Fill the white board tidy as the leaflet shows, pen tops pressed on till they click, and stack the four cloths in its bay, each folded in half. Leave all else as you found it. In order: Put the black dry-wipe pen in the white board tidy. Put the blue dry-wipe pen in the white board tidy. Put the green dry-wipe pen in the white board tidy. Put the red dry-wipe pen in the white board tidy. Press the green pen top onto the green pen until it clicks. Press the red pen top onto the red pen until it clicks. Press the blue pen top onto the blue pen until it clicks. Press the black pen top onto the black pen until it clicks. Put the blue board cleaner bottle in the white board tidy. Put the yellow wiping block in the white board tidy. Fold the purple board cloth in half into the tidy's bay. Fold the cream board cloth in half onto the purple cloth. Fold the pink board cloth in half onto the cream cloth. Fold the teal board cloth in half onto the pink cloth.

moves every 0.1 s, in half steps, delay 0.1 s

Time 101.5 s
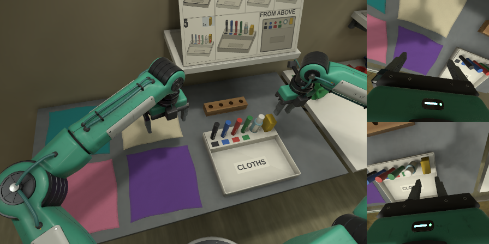C555 R603658372500600500597500526037e683613325 L497651350500600500590500543110e434611281

B496524480
B495538468
B494547461
B494548460
B495543464
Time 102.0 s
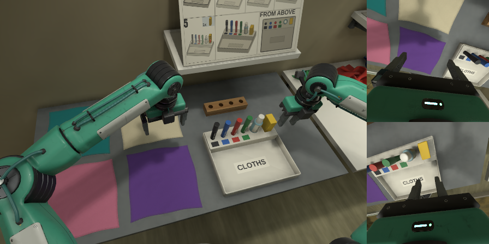C555 R603658355500600500599500514037e677613299 L495651346501600501595499532110e425611285

B496531473
B498515487
hold
hold
hold
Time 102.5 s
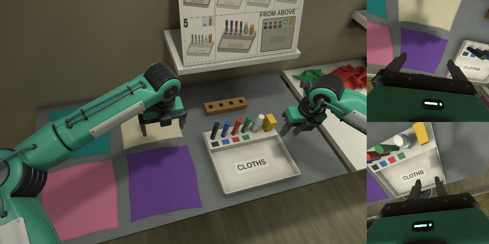C555 R604659349500600500600500509037e674613289 L495651345500600500596500527110e422611288

hold
hold
hold
hold
E501501
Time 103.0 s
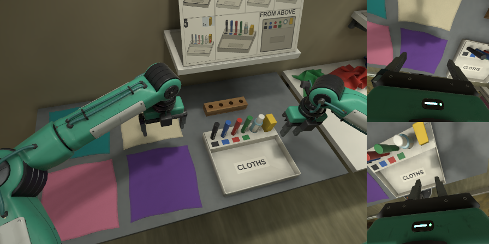C555 R603658349500600500600500509037e674613289 L495651345500600500596499527110e422611288

E514514
E539540
E565568
E578582
E570574
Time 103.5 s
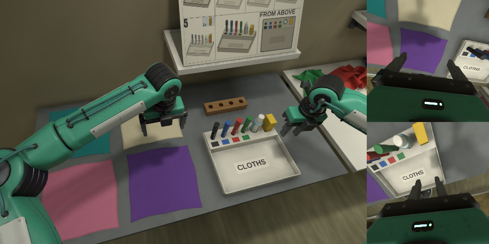C555 R603658349500600500600500509037e674613289 L495651345500600500596500527110e422611288

E545547
hold
hold
hold
hold
